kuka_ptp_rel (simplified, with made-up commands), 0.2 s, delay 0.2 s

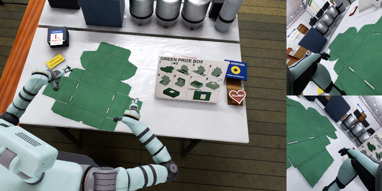R joints 25 61 -22 127 66 -97 81, 453 -277 864, -4 0 -100, 100 -3 -4, 81, tips 12 -31 89, 18 110 90, 3 110 91. L joints 48 25 -19 101 68 -113 56, 564 132 914, -3 2 -100, -94 33 4, 81, tips 13 31 89, 18 -110 90, 3 -111 91. Torso joints 225. Base. Camera 19 -377 2111, 40 4 -91, 15 -99 2

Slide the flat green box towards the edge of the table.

R: PTP_REL {A1 3.06, A2 -3.71, A3 -2.61, A4 -5.84, A5 -1.92, A6 0.38, A7 -1.05}
L: PTP_REL {A1 0.76, A2 1.30, A3 1.53, A4 -11.47, A5 4.40, A6 7.80, A7 -20.07}
